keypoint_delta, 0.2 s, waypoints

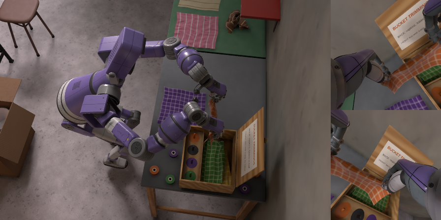R 215 1520 738, 1 100 0, 99 -1 -14, 0, tips 16 42 123, 21 56 125, 5 55 124, -13 52 122. L 240 1521 912, 0 100 0, -99 0 14, 0, tips 15 -36 126, 20 -49 125, 5 -48 124, -13 -48 122. Base. Camera 2583, -1 87 49, 100 1 0

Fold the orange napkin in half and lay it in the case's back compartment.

R500500500t500506498i500494498m500499500r500500500 L500500500t502483494i499508497m500501500r500500500 B500467500
